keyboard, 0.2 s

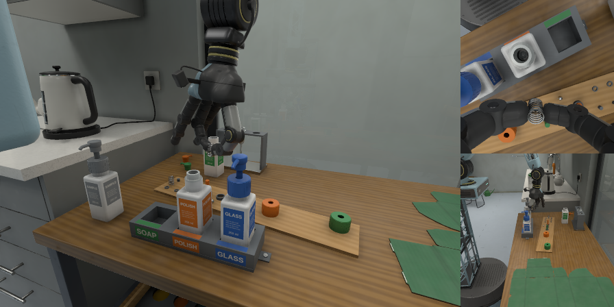R -41 152 467, -14 99 -7, -63 -4 77, 11, tips 0 -20 157, 30 106 171, 0 15 160, -30 103 172. Base. Camera 339, 0 32 95, 100 0 0

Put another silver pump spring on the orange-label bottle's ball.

> a19 r3 s29 k1 j2 x11 index 0 -5 2 ring 0 -5 2
